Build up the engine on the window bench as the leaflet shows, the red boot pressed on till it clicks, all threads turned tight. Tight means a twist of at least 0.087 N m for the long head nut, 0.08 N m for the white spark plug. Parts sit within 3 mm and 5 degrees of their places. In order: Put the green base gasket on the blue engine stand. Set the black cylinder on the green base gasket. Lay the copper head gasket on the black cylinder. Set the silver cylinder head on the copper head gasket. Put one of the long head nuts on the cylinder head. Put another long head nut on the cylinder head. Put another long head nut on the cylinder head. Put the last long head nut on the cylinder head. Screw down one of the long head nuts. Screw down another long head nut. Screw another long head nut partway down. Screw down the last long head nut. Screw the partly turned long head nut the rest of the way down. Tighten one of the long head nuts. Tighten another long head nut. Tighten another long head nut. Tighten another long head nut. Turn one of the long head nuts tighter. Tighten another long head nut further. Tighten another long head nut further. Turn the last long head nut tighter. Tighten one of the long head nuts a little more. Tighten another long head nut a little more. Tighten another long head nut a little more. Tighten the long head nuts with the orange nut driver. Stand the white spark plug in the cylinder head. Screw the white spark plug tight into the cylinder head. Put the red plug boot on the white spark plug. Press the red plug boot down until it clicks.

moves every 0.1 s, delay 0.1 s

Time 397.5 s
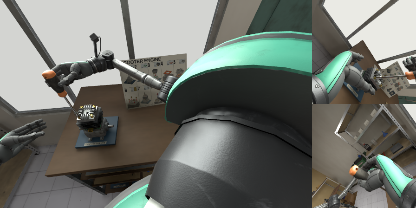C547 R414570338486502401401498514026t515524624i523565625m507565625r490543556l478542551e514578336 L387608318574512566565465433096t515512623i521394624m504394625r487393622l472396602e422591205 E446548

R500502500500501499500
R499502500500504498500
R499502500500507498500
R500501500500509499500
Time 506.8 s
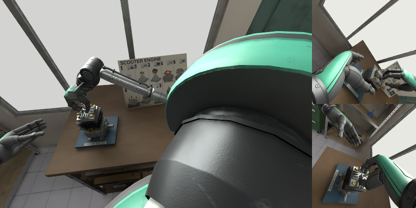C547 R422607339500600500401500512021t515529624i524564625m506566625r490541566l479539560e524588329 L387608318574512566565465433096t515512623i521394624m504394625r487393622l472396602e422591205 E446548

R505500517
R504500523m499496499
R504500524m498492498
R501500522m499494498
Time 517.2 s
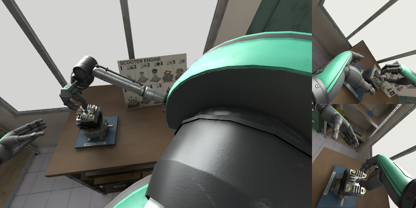C547 R417607341501600500401500512023t513526625i524564625m506565625r490541566l479539560e518586329 L386608318574512566565465433096t515512623i521394624m504394625r487393622l472396602e421591205 E446548

R519500499t502502500e518504498
R511500511t499500500
R505500518
R504501524
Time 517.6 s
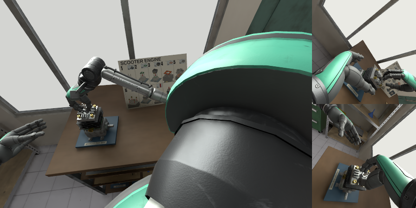C547 R423607341500600500401500512022t516529624i524564625m507568626r490541566l479539560e525588329 L387608318574512566565465433096t515512623i521394624m504394625r487393622l472396602e422591206 E446548

R504501526m498493498
R501501522m500495498
R489501513m500499499
R475499497
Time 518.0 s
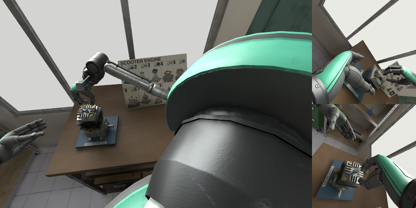C547 R423607350501600500401501512020t515529624i524566625m506564625r490541566l479539560e525586331 L387608318574512566565465433096t515512623i521394624m504394625r487393622l472396602e422591205 E446548

R478499487m500501501
R490499484
R498500482
R500500482t505501500
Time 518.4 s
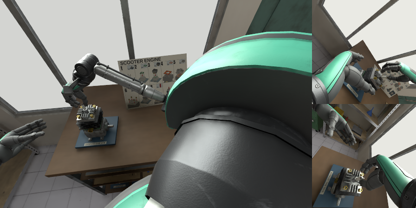C547 R416607345501600501401501513022t509527624i524564625m506565626r490541566l479539560e518586330 L387608318574512566565465433096t515512623i521394624m504394625r487393622l472396602e422591205 E446548

R506499489t509503500
R511499501t508506500
R509500507t502502500
R505500507t499500500
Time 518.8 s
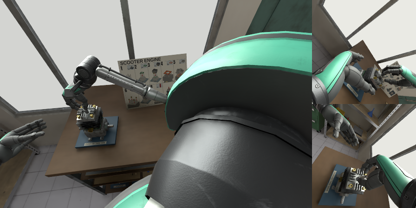C547 R419607343501600500401501513020t516529624i524564625m506565626r490541566l479539560e520587330 L387608318574512566565465433096t515512623i521394624m504394625r487393622l472396602e422591205 E446548

R502500504
hold
hold
hold
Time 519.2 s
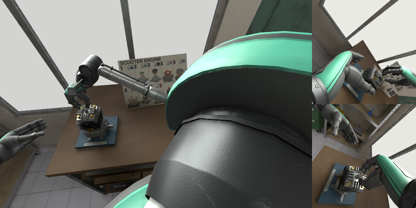C547 R420607344501600500401501512021t515529624i524564625m506565626r490541566l479539560e521586329 L387608318574512566565465433096t515512623i521394624m504394625r487393622l472396602e422591205 E446548

hold
hold
R505500489
R510500481500500501500
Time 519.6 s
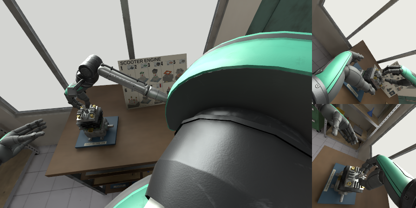C547 R420607344501600500401501513021t515529624i524564625m506565626r490541566l479539560e521586330 L387608318574512566565465433096t515512623i521394624m504394625r487393622l472396602e422591205 E446548

R510500491
R507499508m500499499
R505500518m500498499
R504500523m499495498
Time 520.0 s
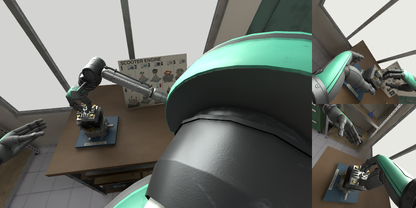C547 R423607342499600500401499512024t515529624i524564625m507571627r490541566l479539560e525588330 L387608318574512566565465433096t515512623i521394624m504394625r487393622l472396602e422591206 E446548

R504500523m499491497
R501500522m499494498
R488500513m500499500
R475500498m500501501
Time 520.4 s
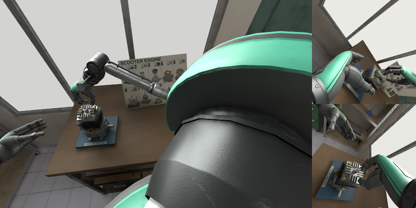C547 R423607350500600500401500512020t515529624i524566625m506563624r490541566l479539560e525586331 L387608318574512566565465433096t515512623i521394624m504394625r487393622l472396602e422591205 E446548

R479499488
R490499483m500501500
R497499482m500501500
R501500481t505502500
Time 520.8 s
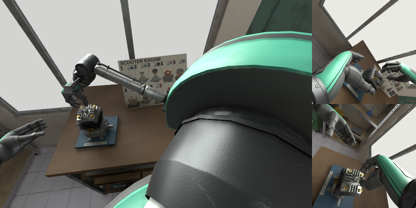C547 R416607345500600501401500513022t509527624i524564625m506564625r490541566l479539560e519586330 L387608318574512566565465433096t515512623i521394624m504394625r487393622l472396602e422591205 E446548

R512500480t509503500
R521499485t509506500
R519499499t502502500
R510500512t499500500
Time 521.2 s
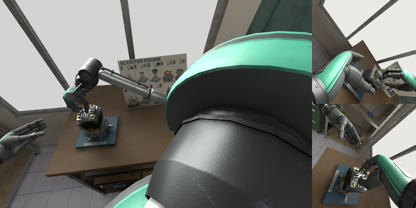C547 R422607339499600500401499513020t517529624i524564625m506565625r490541566l479539560e523588329 L387608318574512566565465433096t515512623i521394624m504394625r487393622l472396602e422591205 E446548

R505501519
R504501524
R504501524m499492498
R501500522
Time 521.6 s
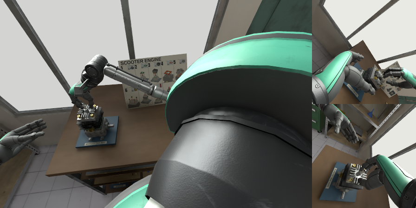C547 R423607345500600499401500512023t515529624i525567626m506566626r490541566l479539560e526587330 L387608318574512566565465433096t515512623i521394624m504394625r487393622l472396602e422591205 E446548

R488500512m500499500
R475499497
R479499487m500501500
R490500484
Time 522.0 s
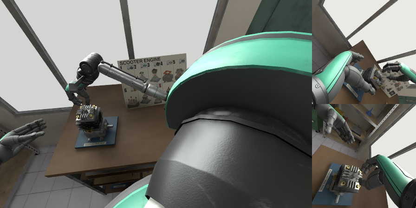C547 R417607348500600500401500512020t515529624i524565625m506564625r490541566l479539560e520585330 L386608318574512566565465433096t515512623i521394624m504394625r487393622l472396602e421591205 E446548

R497500483
R501500481t505502500
R512500480
R521499484t510506500
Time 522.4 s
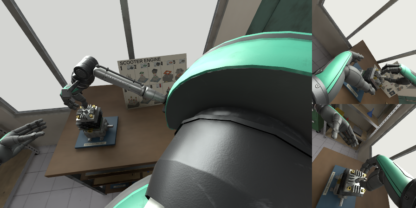C547 R417607341500600500401500512023t512526625i524564625m506564625r490541566l479539560e518586329 L386608318574512566565465433096t515512623i521394624m504394625r487393622l472396602e421591204 E446548

R519499498t502502500
R510500511
R505501519t498499500
R504501524
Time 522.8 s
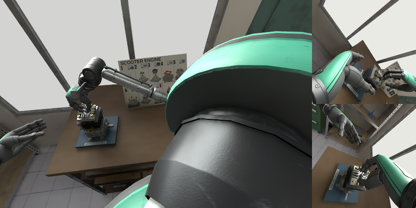C547 R423607341499600500401499512022t516530624i524564625m508568626r490541566l479539560e526587330 L387608318574512566565465433096t515512623i521394624m504394625r487393622l472396602e422591206 E446548

R504501526m498493498
R501500522m499495499
R489500512m500499500
R475499497
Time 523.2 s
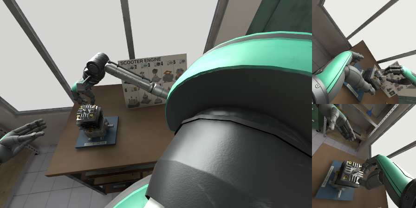C547 R423607350500600500401500512021t515529624i524565625m506564625r490541566l479539560e525585331 L387608318574512566565465433096t515512623i521394624m504394625r487393622l472396602e422591205 E446548

R478500487
R490499483m500501500
R498499482
R501500481t505502500
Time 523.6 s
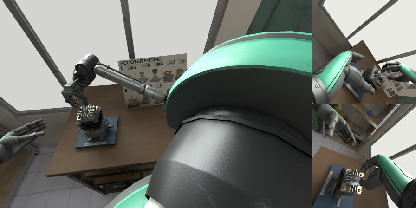C547 R416607345500600501401500513022t509527624i524564625m506564625r490541566l479539560e519585330 L387608318574512566565465433096t515512623i521394624m504394625r487393622l472396602e422591205 E446548

R512500481t509503500
R521499485t508506499
R519500499t502502500
R510500512t499500500
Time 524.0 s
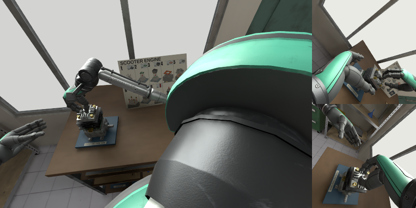C547 R422607339500600500401499512020t517529624i524564625m506565625r490541566l479539560e524587329 L387608318574512566565465433096t515512623i521394624m504394625r487393622l472396602e422591205 E446548

R505500518
R504500524
R504501525m499493498
R501500522m500494499
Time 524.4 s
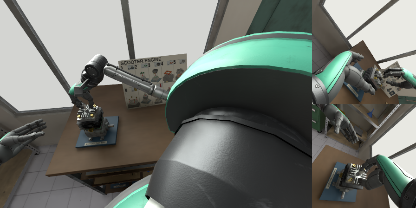C547 R423607345500600499401500512023t515529624i525568626m506566626r490541566l479539560e526586331 L387608318574512566565465433096t515512623i521394624m504394625r487393622l472396602e422591205 E446548

R488500511m500499500
R475499497
R479500487
R490500484
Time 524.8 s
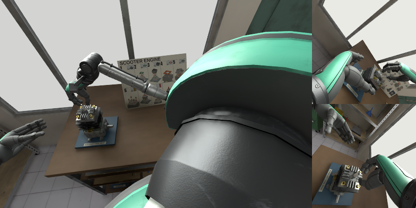C547 R417607348500600500401500512020t515529624i524565625m506564625r490541566l479539560e520585331 L386608318574512566565465433096t515512623i521394624m504394625r487393622l472396602e421591205 E446548

R497500483
R500500483t505502500
R506499489
R511499499t510506500
